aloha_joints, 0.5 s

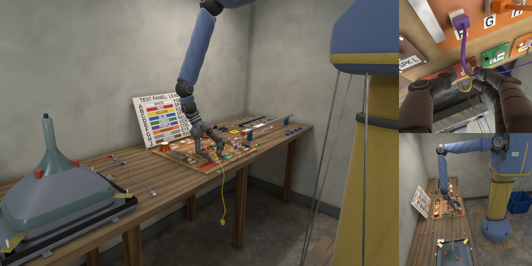R joints 31 89 -98 93 -34 27 -75, 191 -663 773, -19 51 -84, -93 17 32, 32, tips 0 -29 177, 15 26 178, -15 25 178. Torso joints 920. Base. Camera 960 195 1232, -59 -75 -29, -78 62 0
[0.542, 1.549, -1.710, 1.630, -0.598, 0.467, -1.315, 0.21, 0.000, -0.029, 0.177, 0.015, 0.026, 0.178, -0.015, 0.025, 0.178, 0.920, 0.000, 0.000, 0.000]

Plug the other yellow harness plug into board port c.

[0.578, 1.686, -1.627, 1.740, -0.733, 0.485, -1.323, 0.25, 0.000, -0.031, 0.177, 0.015, 0.029, 0.179, -0.015, 0.029, 0.178, 0.920, 0.000, 0.000, 0.000]
